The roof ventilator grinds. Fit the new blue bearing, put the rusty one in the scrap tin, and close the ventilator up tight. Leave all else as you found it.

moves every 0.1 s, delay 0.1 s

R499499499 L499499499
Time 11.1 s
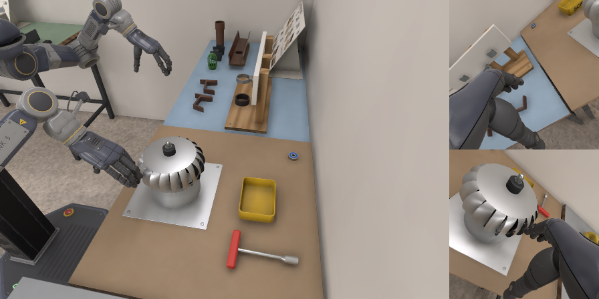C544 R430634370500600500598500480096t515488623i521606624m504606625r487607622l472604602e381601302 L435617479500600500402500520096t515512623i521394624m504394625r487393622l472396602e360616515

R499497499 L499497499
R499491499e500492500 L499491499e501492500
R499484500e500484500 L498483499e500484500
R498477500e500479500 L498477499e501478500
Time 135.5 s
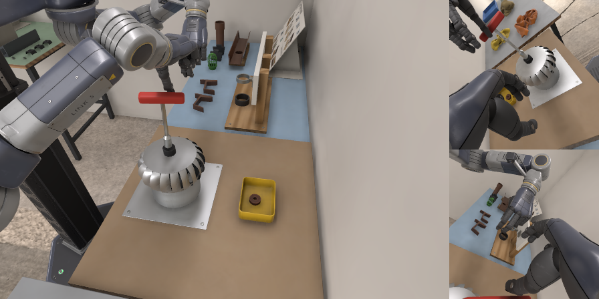C544 R474578394511593535528463589079t516501624i524594625m506594625r490540566l479539560e413573301 L475597443500600500513500599042t515481624i524425625m506425625r490460566l479461560e431584509

R477500483
R472500494
R471499504
R476499514t500499500e496496495
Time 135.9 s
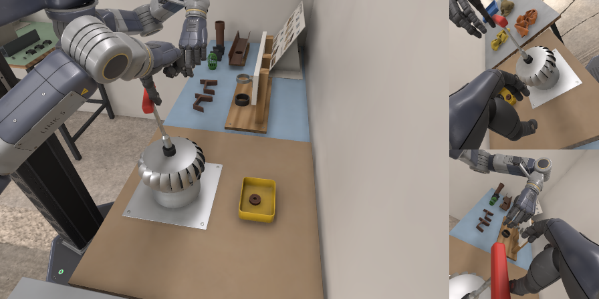C544 R464578389511593535528463589080t514500624i524594625m506594625r490540566l479539560e407575295 L475597442500600500513500599042t515481624i524425625m506425625r490460566l479461560e431584509

R482500522t501499500
R492500526
R503500527t502500500
R513500522t502500500
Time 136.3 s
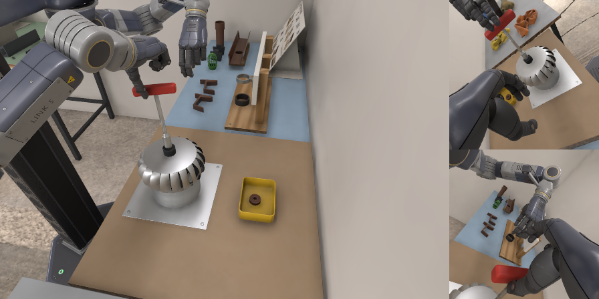C544 R459578397511593535528463589081t514498624i524594625m506594625r490540566l479539560e409573297 L475597443500600500513500599042t515481624i524425625m506425625r490460566l479461560e431584509

R520500516t502501500
R525499505e510497513
R525499494
R521499484t499502500
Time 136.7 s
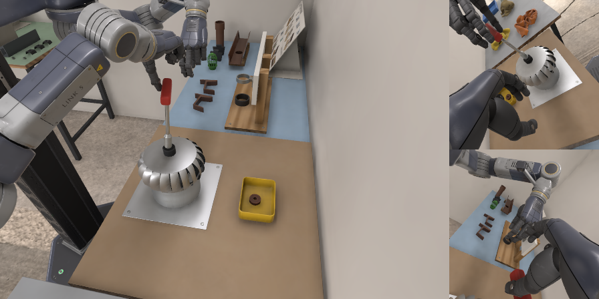C544 R467578404510593535528463589082t516498624i524594625m506594625r490540566l479539560e415571304 L475597443500600500513500599042t515481624i524425625m506425625r490460566l479461560e431584509

R514500477
R504500473
R494500472t498500500
R483500477e485504482
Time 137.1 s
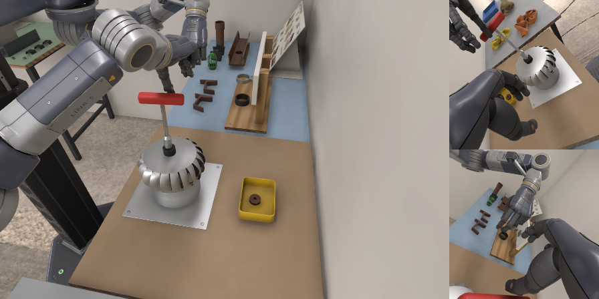C544 R473578394511593535528463589079t516501624i524594625m506594625r490540566l479539560e413574301 L475597443500600500513500599042t515481624i524425625m506425625r490460566l479461560e431584509

R476499484e484503482
R475499493t499498500e487501486
R477500501
R482500506
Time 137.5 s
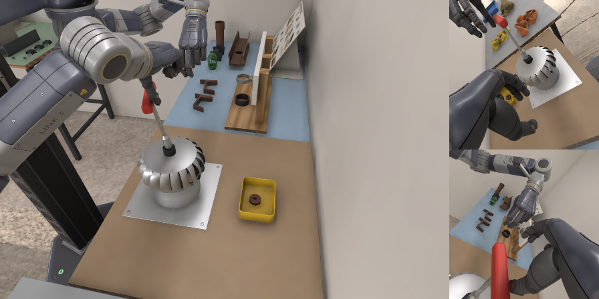C544 R464578388511593535528463589080t514500624i524594625m506594625r490540566l479539560e407575295 L475597442500600500513500599042t515481624i524425625m506425625r490460566l479461560e431584509

R486500507t501499500
R490499507
R492499506t502499500
R495499505
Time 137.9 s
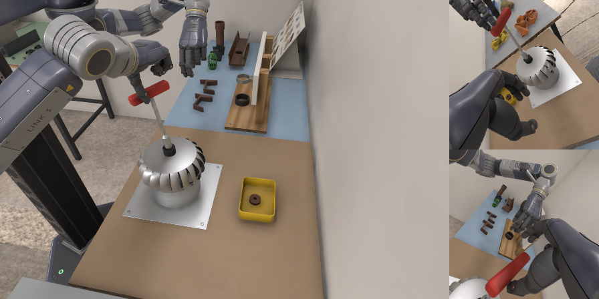C544 R460578391511593535528463589081t513499624i524594625m506594625r490540566l479539560e407575295 L475597443500600500513500599042t515481624i524425625m506425625r490460566l479461560e431584509

R496500503t503500500
R497500502
hold
hold
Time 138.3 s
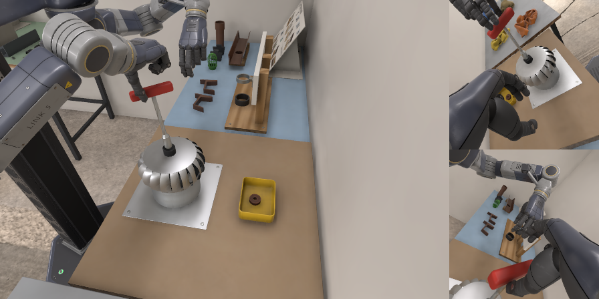C544 R459579393511593535528463589081t515498624i524594625m506594625r490540566l479539560e407575295 L475597443500600500513500599042t515481624i524425625m506425625r490460566l479461560e431584509

hold
R498495499t500501500i500492500m500491500
R499490499i500488500m500488500
R500486499498497501500i500489500m500488500
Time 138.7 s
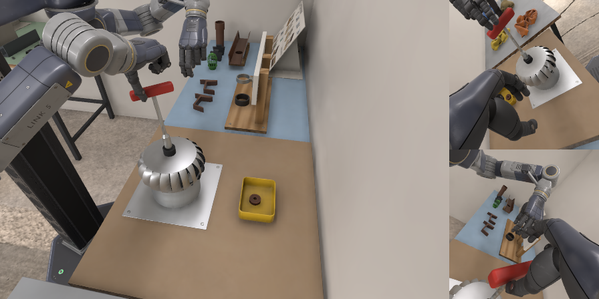C544 R459578393511593535528463589080t515498624i524593626m506593625r490540566l479539560e407574295 L475597443500600500513500599042t515481624i524425625m506425625r490460566l479461560e431584509

R500485498495492501500i500489500m500489500
R502490497491487501500t500509501i500499500m500498500
R503496495488482502500t501527499i499492499m500492498r500500498l500500498e519479522 Le501499500
R503500494486477501500t500507500i500497500m500497500r499500500l500499500e519477526
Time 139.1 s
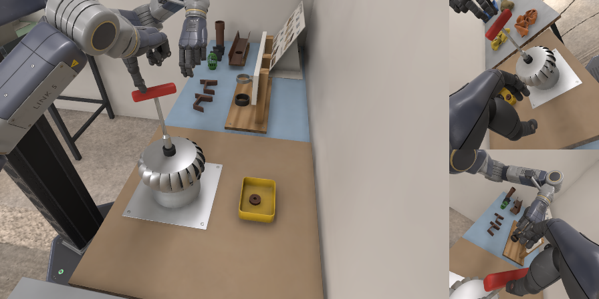C544 R460573391504596527515473595062t515503625i524580626m506579625r490540566l479539560e414566302 L475597443500600500513500599042t515481624i524425625m506425625r490460566l479461560e431583510

R503502494485475500500t500508499r500500501
R502502495486478499500m500501501r500500501l500500501
R501502495488482498500t501520497i499492499m500493498r500501499l500501499
R500501496491487498500t500502500i500499500m500501500r500501500l500501500
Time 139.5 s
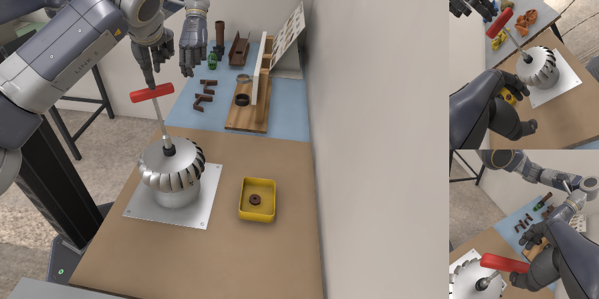C544 R461574388498600507481493598046t515515624i524576626m506576625r490540566l479539560e421558314 L476597443500600500513500599042t515481624i524425625m506425625r490460566l479461560e431583510

R499501497495493498500t500509499i500495499m500496499r500500499l500500499
R498500498498497499500t499493501i501504500m500504501r500500501l500500501
hold
Rr500500501
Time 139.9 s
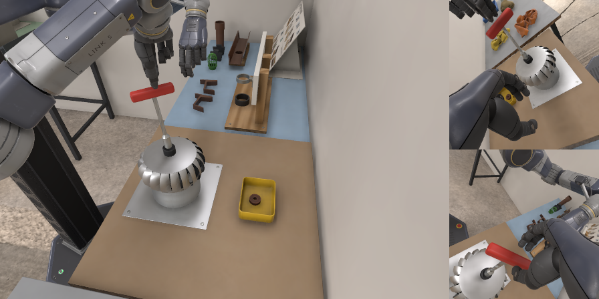C544 R461574387500600500471500596037t515522624i524573625m506574625r490540566l478539559e422556317 L475597443500600500513500599042t515481624i524425625m506425625r490460566l479461560e431583510

R499500500
R498500500t500501500
R496502501500497500500t500506500i500498500m500498500r500500499l501500499
R493505501500495500500t500501500i500499500m500499500r500499500l501500500
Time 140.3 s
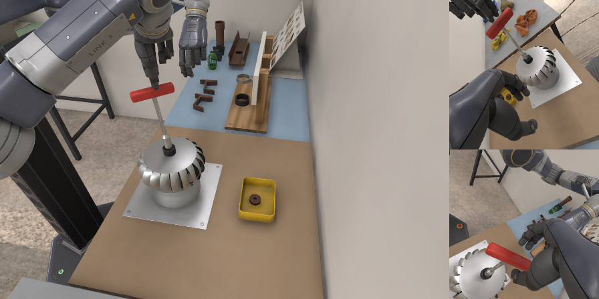C544 R461574387500600500471500596042t515519624i524576625m506576625r490540566l478539560e422557317 L475597443500600500513500599042t515481624i524425625m506425625r490460566l479461560e431583510

R493511501500495500500t500505500i500498500m500498500r500500499l500500499
R495517500500496499500t500497500i500500501m500500501r500500501l500499500
R497518500e499507496
R498514499500500500500e499506497
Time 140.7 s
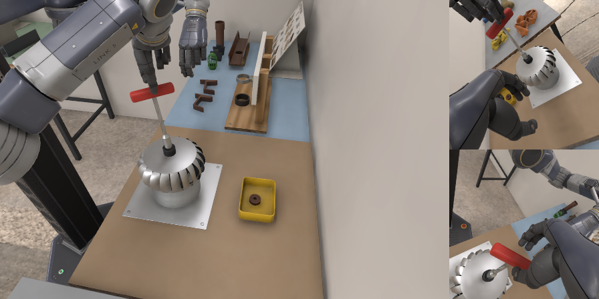C544 R459579388500600500465500594037t515522624i524574625m506574625r490540566l479539559e423560317 L475597443500600500513500599042t515481624i524425625m506425625r490460566l479461560e431583510

R501506497500507500500e498504495
R505501496500515500500m500500499e496501491
R507499495500518500500i500500499e493499487
R506499495500520499500e493498487
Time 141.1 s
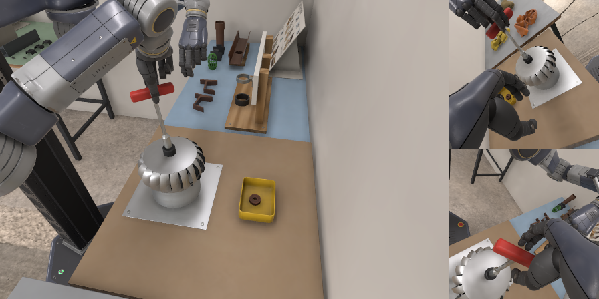C544 R461583387500600499475501597041t515519624i524575626m506575626r490540567l479539559e421561314 L475597443500600500513500599042t515481624i524425625m506425625r490460566l479461560e431583510

R503499497500529499500e488496480
R500499499500538499500
R498499499501542499500e482484477
R498499500501543500500
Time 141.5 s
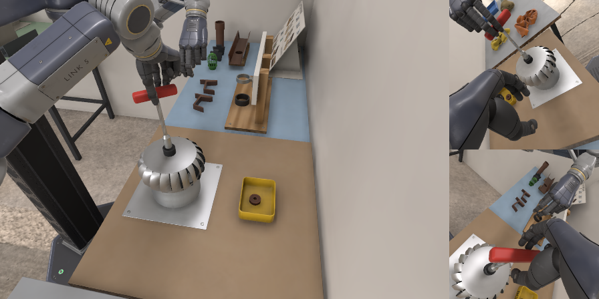C544 R463583386500600499525501597041t515519624i524575625m506575625r490540567l479539559e413557302 L475597443500600500513500599042t515481624i524425625m506425625r490460566l479461560e431583510

R498499500501543500500
R499499500500543500500e488466497
R499499500500543500500e493465506
R498499500501542500500e505484514
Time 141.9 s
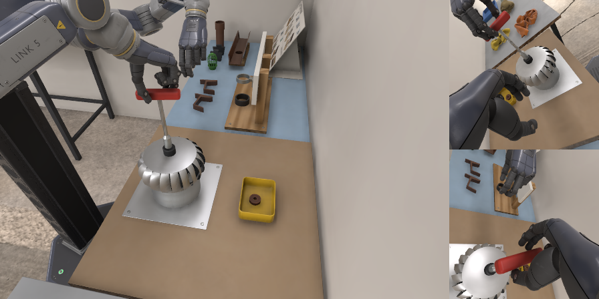C544 R463583386500600499579501562041t515519624i524575625m506575625r490540567l479539559e408544301 L475597443500600500513500599042t515481624i524425625m506425625r490460566l479461560e431583510

R498499500501536499500e512498516
R499499500501530499500m500499501e514502517
R499499499500527500500t502504500i500499500m500498500r500500499l500501500e514501519
R498500500500526500500t504510499i499497500m499495499r500500497l500501498
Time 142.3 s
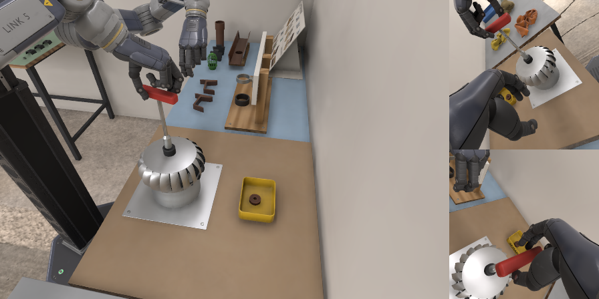C544 R463583386501600500599500515043t512518624i524575625m507576626r490540567l479539559e414543308 L476597443500600500513500599042t515481624i524425625m506425625r490460566l479461560e431583510

R498500500500525500500t505515498i499494500m499492498l501500497
R498500500500525500500t506513498i499496499m499493498r500500497l501500497
R499500499500526500500t506508499i500499500m499494498r500500497l501501497
R499499499500525500500t507504500i500502500m498495499r500500497l501500498e512502524
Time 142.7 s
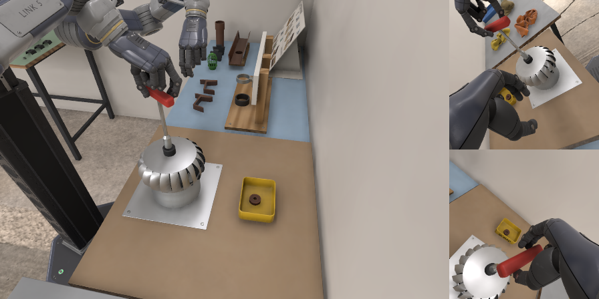C544 R463583386500600499599500483038t511521624i523570625m508577626r490540564l479539557e417540315 L475597443500600500513500599042t515481624i524425625m506425625r490460566l479461560e431583510

R499499499500516500500t509503500i501503501r500500497l500500498
Rt509504500m497494499r500501498l500501498
R498500498500503500500t511503500l500501499
Rt511503501i500501500r499501500l500500501
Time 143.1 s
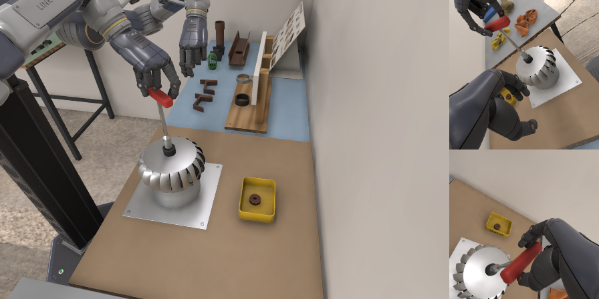C544 R463583386501600500593499462042t504519623i524572625m509579626r490540560l479540554e420541320 L476597443500600500513500599042t515481624i524425625m506425625r490460566l479461560e431583510

Rr499500502
R498499499500503501500t511502501m497495500l500499502
R498499499500508501500t511503501r500500502l500500502
R498500499500513500500
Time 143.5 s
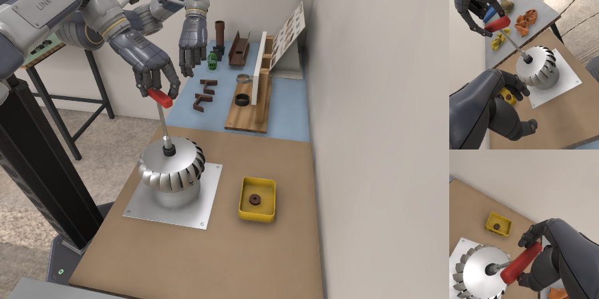C544 R463583386500600500592500461043t504518623i524573625m510579626r490541562l478540555e420541321 L475597443500600500513500599042t515481624i524425625m506425625r490460566l479461560e431583510

R498500499500510500500t512504501m496494499
hold
R497500498500504501500t514503501
Rm496495499
R498500498500501501500
